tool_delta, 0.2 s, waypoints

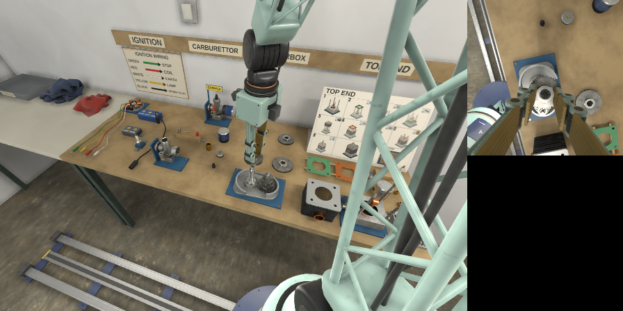R 73 491 501, 0 100 2, 61 -2 79, 35. Base. Camera 669, 0 71 70, 100 0 0

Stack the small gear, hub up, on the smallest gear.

R493485507502499500465 B500500500
